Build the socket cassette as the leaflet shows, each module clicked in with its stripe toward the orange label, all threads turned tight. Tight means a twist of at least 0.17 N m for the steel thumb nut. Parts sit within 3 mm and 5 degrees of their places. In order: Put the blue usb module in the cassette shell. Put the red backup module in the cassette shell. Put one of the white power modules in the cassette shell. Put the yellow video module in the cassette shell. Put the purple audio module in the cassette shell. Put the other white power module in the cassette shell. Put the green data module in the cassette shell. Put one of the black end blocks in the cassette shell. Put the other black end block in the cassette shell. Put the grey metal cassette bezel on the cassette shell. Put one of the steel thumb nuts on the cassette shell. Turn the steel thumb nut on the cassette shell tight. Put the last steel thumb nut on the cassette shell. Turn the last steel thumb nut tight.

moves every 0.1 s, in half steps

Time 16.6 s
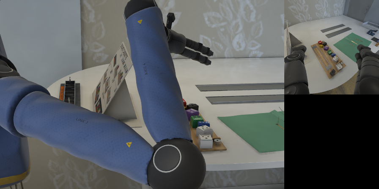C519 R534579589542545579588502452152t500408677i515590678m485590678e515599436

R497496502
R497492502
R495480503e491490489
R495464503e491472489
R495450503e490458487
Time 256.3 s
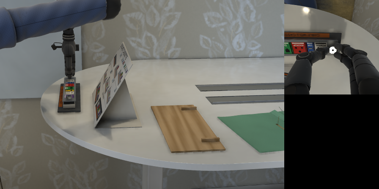C519 R413650767499600507498493600013t500482676i515517677m485518677e464548668

R496498500500578500500i500497499m500495498e486474511
R496500500500570500500t500506498m500496499e480448510
R496500500500548500500t500505498i500498500m500497499e480448510
hold
hold
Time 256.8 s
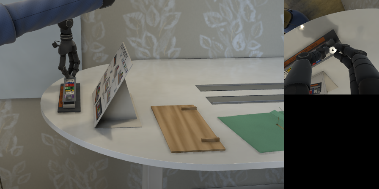C519 R412649767503600506547493588013t500482676i515517678m485518677e460538670

Rt500505498i500499499
Rt500504498m500497499
R500498500500496500500t500502500i500499500m500499500e499492498
R500498500500490500500t500499500i500500501m500501500e493476500
R500496500499470498500t500499500i500502500m500502500e487456498
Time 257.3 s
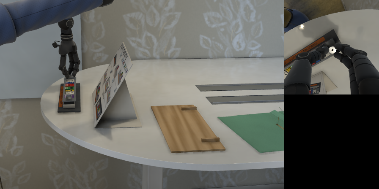C519 R412649767502600506544493590015t500481677i515518678m485518677e459536670

R500494500499446498500t500497500i500503500m500504500
R500494500498424501500t500497500i500505500m500505500e500488496
R503496501498408501500t500495499
R502498499500402500500i500503500e493474497
R500496500500400500500t500498500
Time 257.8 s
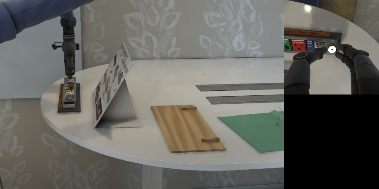C519 R413649767498600506475494597025t500475676i515522678m485523678e457528669

R497496499500400500500i500501500e481464504
R498498501500400500500
R498498501500400500500e471462510
R500498500500400500500i500501500
R500498500499400498500m500501501e461458517
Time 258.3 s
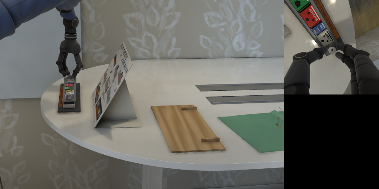C519 R413649768495600502408495538026t500475677i515523678m485523678e450517671

R498498501499400498500
R497498502502398499500e451456520
R497498502502396499500
R497498499502398499500
R497498499500406500500e472484512
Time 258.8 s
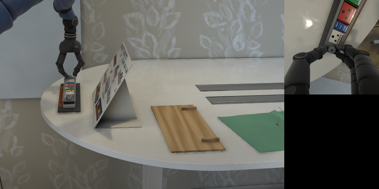C519 R413649768497600498415496447027t500475677i515524678m485524678e437505676

R497498499500412500500e494504509
R497498499503416501500e508516505
R497498499503418501500e505512504
R496498498500418500500e502510503
R496496498502416499500e508514502
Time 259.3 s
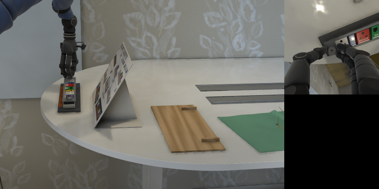C519 R413649768499600496478496402027t500475677i515524678m485524678e436506677

R495498499502416499500e499504503
R496498498502416499500e499504503
R496498498500418500500e501504502
R496498498501418502500e507508500
R497498499501416502500e502500499
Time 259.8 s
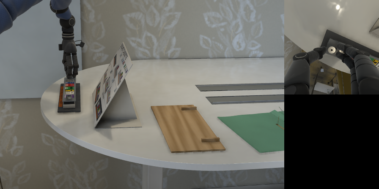C519 R412649768501600497553497415027t500475677i515524678m485524678e437506677

R498498497500416500500e503504498
R498496497500418500500
R496496498501416502500e502498496
R496496498501416502500e505498497
R498502497501416502500e499496498
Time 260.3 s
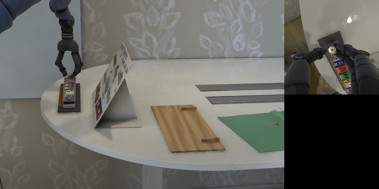C519 R412649768502600499597498477027t500475677i515524678m485524678e436505677

R500500496500418500500e493490500
R500500496500424500500e499498498
R499500498501432502500e503502498
R499500498501456502500e508506498
R499498498500482500500
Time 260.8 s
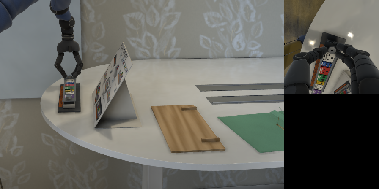C519 R412650768501600500592499539027t500475677i515524678m485524678e436503676

hold
R496498498500500500500
Rt500503500i500498501m500497500
R499498498500502500500t500505500i500496501m500494500
R499498498500504500500t500505500i500495500
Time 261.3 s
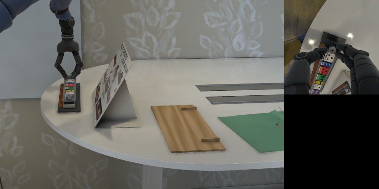C519 R412650768501600500592499540023t500477677i515523679m485522679e436503676

R497498499500510500500t500501499i500498499m500498499
R496498500500516500500t500508497i500494497m500494497
R497498499500536500500t500514494i500489496m500490496
R497498499500560500500t500520492i500485495m500485495
R498498501499584498500m500486495
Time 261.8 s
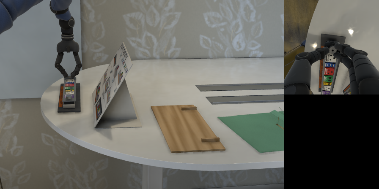C519 R412650768501600500599499513013t500482675i515517677m485516677e439507676

R500496500499598498500t500518492i500486495
R500496500500604500500t500517493i500488496m500489496
R500498500500606500500t500515494i500489496m500490496
R500498500499606498500t500514494i500490496m500491496
R500496500499608498500t500513495m500492497
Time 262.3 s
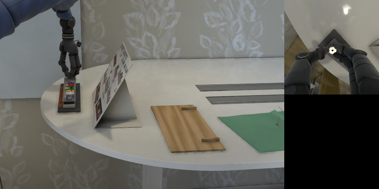C519 R412650768500600499568499427012t500482676i515517677m485516677e448520675

R500496500499604498500t500513495i500492497m500493497
R501498497499602498500t500512495
R501498497499602498500
R501496497499602498500
R500496496500602500500
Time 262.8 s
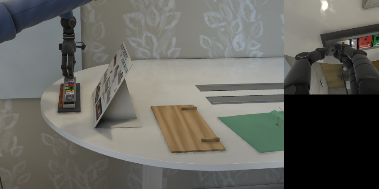C519 R413650769499600499480498402013t500481676i515517677m485516677e454532674

R500498496500602500500e519538493
R500496496500600500500
R498496497499600498500
R498496497498602501500
R498496497498596501500
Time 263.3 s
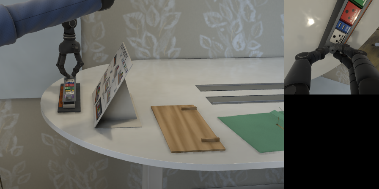C519 R413650768498600500409498458013t500481676i515517677m485516677e459542672

R497496495500590500500
R495496496499588498500e502504499
R496496498500586500500e499488498
R495496499500584500500
R496496498500586500500
